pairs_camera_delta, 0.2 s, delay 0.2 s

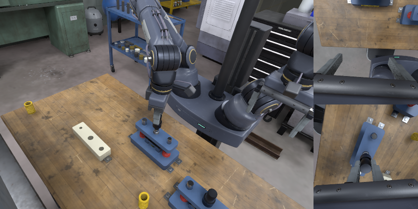R 3 46 667, -9 77 64, -27 60 -76, 24. L 312 41 533, -9 76 65, -70 -51 50, 110. Base. Camera 636, 9 -76 -64

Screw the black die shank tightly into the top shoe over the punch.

R: position x=-1 y=+13 z=+12 grip=-24 | L: position x=+0 y=+0 z=+0 rotation rx=-0.1 ry=+0.0 rz=+0.0
